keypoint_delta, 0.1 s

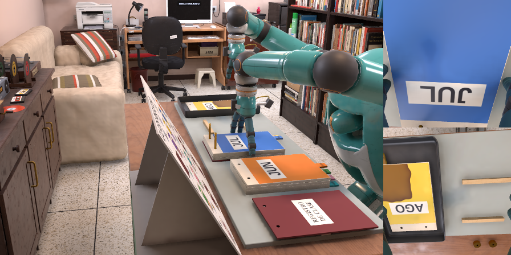R 156 347 1419, 1 100 1, 18 0 -98, 126, tips 0 -91 135, 12 90 136, -12 91 136. L 155 451 1117, 0 100 1, 15 1 -99, 126, tips 0 87 138, 12 -87 139, -12 -87 139. Base. Camera 488, 0 34 94, 100 0 0

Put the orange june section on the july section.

Rt500500500i500500500m500500500 L500500500t500505496i500495496m500495496
